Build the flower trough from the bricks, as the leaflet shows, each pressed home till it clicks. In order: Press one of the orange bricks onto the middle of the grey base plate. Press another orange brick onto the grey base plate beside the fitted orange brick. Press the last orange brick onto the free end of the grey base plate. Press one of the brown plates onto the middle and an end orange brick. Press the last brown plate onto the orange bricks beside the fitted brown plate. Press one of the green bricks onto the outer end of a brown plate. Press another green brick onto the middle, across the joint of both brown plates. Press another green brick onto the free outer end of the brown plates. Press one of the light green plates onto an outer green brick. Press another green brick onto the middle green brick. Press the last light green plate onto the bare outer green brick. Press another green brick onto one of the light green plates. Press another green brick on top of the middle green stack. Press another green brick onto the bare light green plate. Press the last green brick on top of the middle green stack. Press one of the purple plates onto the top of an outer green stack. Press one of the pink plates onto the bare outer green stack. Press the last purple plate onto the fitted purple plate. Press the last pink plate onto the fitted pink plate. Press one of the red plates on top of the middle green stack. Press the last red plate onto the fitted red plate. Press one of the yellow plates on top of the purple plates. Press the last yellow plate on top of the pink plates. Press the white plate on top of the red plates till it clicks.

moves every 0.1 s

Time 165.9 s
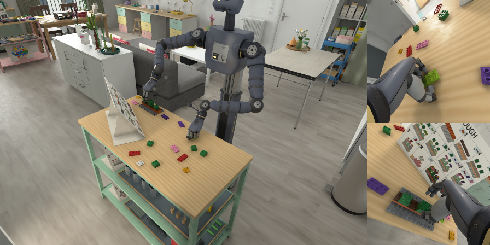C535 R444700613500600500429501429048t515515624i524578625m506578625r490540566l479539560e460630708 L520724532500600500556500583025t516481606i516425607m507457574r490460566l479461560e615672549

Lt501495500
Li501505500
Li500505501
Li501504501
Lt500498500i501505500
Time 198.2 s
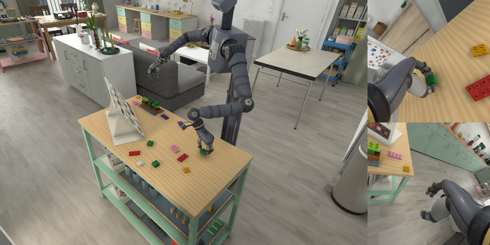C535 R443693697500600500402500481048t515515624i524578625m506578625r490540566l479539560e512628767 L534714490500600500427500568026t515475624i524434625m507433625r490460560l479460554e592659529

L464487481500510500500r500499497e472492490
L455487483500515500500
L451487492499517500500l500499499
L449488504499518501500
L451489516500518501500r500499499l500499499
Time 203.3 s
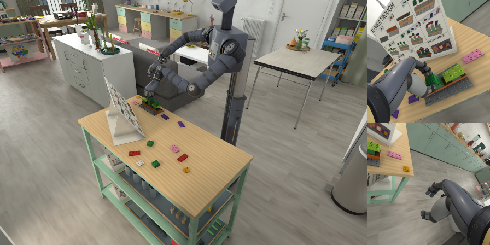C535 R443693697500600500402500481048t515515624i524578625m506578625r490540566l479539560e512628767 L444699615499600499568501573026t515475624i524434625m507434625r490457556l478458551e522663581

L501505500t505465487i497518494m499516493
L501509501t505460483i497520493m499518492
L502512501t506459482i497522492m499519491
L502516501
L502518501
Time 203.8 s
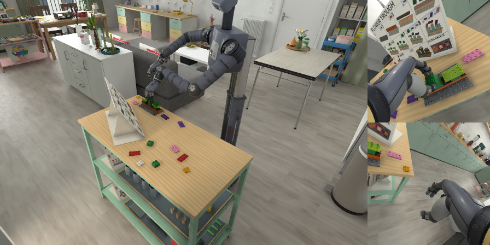C535 R444693696500600500402500481048t515515624i524578625m506578625r490540566l479539560e512628767 L444700616497600499568502573025t515474624i525434625m507434624r490457556l478458551e523663581

L502520501t505460482i496521492m498519492
L502520501
L502520501
hold
hold
L502515500
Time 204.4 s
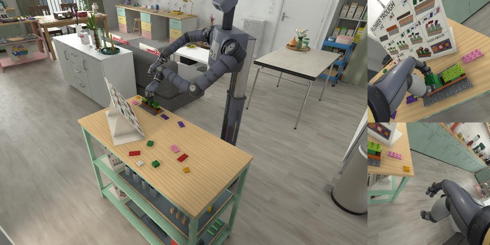C535 R444693697500600500402500481048t515515624i524578625m506578625r490540566l479539560e512628767 L444701616496600499568503573025t515474624i524434625m506433624r490457556l478458551e523663581

L501510500
L501506500e499499498
L500502500
L500501500
hold
L501502500
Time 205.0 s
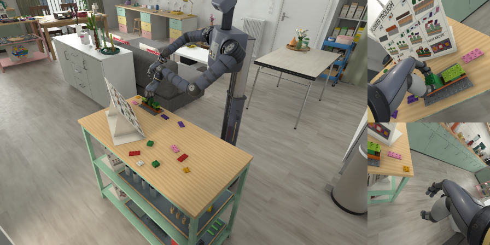C535 R443693697500600500402500481048t515515624i524578625m506578625r490540566l479539560e512628767 L444700616498600499568502573025t515474624i524434625m506434624r490457556l478458551e522663581

hold
Lt503469488i498517495m499515494
L500501500t501489498i499506499m500505499
L500500500t500501500i500499500m500499500
L500496500t500502500i500498500m500498500
L500491498t500502500i500497500m500497500
L500483492501502500500t500503500i500496500m500496500
L500479482500505500500t500510499i500490500m500490500r500502503l500502504
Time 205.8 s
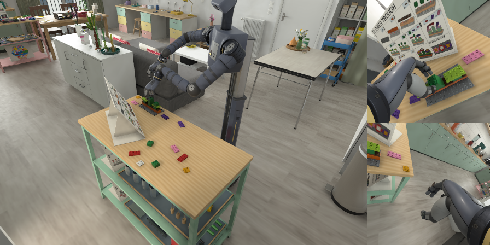C535 R443693697501600500402500481048t515515624i524578625m506578625r490540566l479539560e512628767 L444696614499600500569501572033t515478624i524430625m507430625r490457556l478458551e522662579

L501483465500511499500t500508500i500492500m500492500r500503504l500501503
L502490451500516499500r500502506l501502506
L503496445500519500500t500501500l501500503e521495443
L504499446500519500500t501499500i500499500l500500503
L505500447500519500500r500500502l500500502
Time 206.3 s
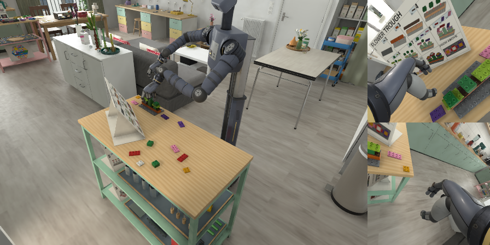C535 R443693696500600500402500481048t515515624i524578625m506578625r490540566l479539560e512628767 L446691590499600499587501550048t515485624i524422625m507422625r490460563l478460557e531660554

L506502448500519500500r500500502
L507503447500519500500r500500502
L507504446500519500500r500500502l501500501
L508505445500519500500e530480462
L509507445501519499500
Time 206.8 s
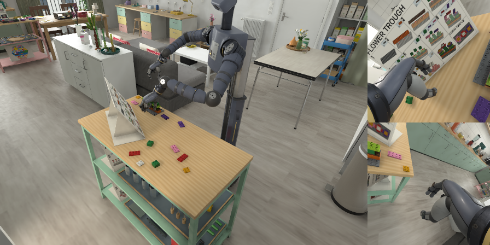C535 R443693696500600500402500481048t515515624i524578625m506578625r490540566l479539560e512628767 L450693561500600499599500516048t515485624i524422625m507422625r490460566l479460559e547652532

L509507445501518500500
L508508445500516500500
L508510445500515500500
L507511446500515500500
L505514446500514500500
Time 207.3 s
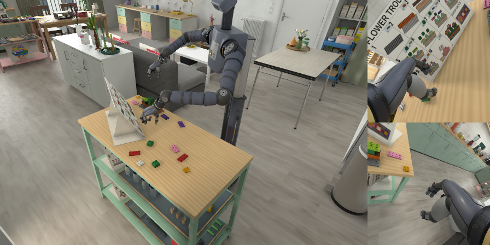C535 R443693697500600500402500481048t515515624i524578625m506578625r490540566l479539560e512628767 L455698532500600500599500486048t515485624i524422625m507422625r490460566l479460559e557644522

L503516448500513500500
L500519457500511500500
L498521468499508500500
L498520482499505500500
L500516494
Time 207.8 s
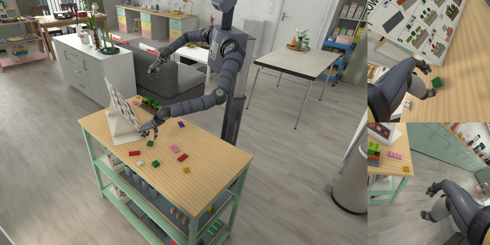C535 R443693696500600500402500481048t515515624i524578625m506578625r490540566l479539560e512628767 L455708511501600500595500469048t515485624i524422625m507422625r490460566l479460559e551645525

L500508499
hold
L500500500
hold
hold
hold
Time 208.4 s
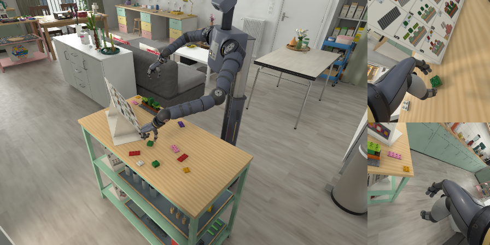C535 R443693696500600500402500481048t515515624i524578625m506578625r490540566l479539560e512628767 L455710511500600500595500468048t515485624i524422625m507422625r490460566l479460559e550646526

L501505500
L501510501500499500500
L500513501
L499514500
L500512500
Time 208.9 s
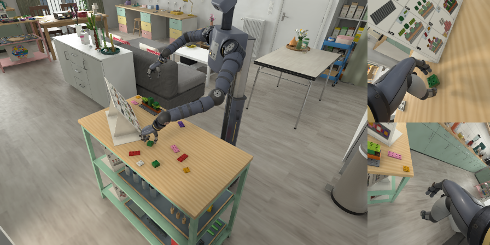C535 R443693696500600500402500481048t515515624i524578625m506578625r490540566l479539560e512628767 L455715511500600500595499469048t515485624i524422625m507422625r490460566l479460559e549648528

L500508501
hold
L500501500
hold
L500500500501500500500
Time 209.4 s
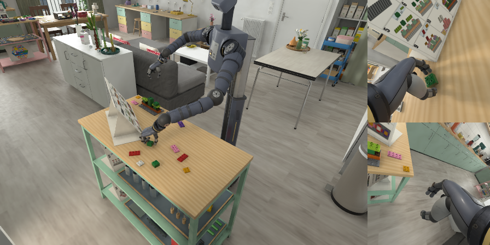C535 R443693696500600500402500481048t515515624i524578625m506578625r490540566l479539560e512628767 L455718511500600500595500469048t515485624i524422625m507422625r490460566l479460559e548649529

hold
hold
Lt500496500i500504500m500504500
Lt500495500i500505500
Li500505500m500504500
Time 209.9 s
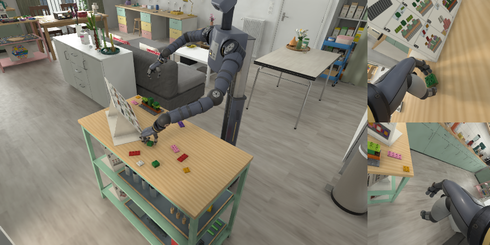C535 R443693696500600500402500481048t515515624i524578625m506578625r490540566l479539560e512628767 L455718511500600500595500469042t515482624i524425625m507425625r490460566l479460559e548649529

Lt500496500i500505500m500504500
Lt500497500i500505500m500504500
Lt500497500i500505500m500504500
Lt500497500i500505500m500504500
Lt499496500i500505500m500504500
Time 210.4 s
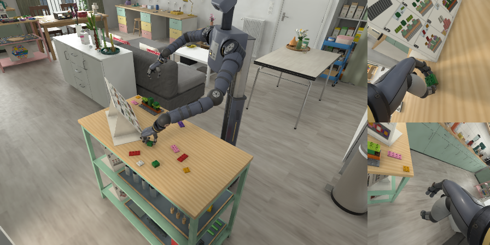C535 R443693696500600500402500481048t515515624i524578625m506578625r490540566l479539560e512628767 L455718511500600500595500469031t516477624i524432626m507431625r490460566l479460559e548649529

Lt499499500i500501500m500504500
Lt500501500m500505500
Lt501491499i499505499m500503499r500500499
Lt502481495i499510497m499506497r500500497l500500498
Lt502473492i498513496m499509496
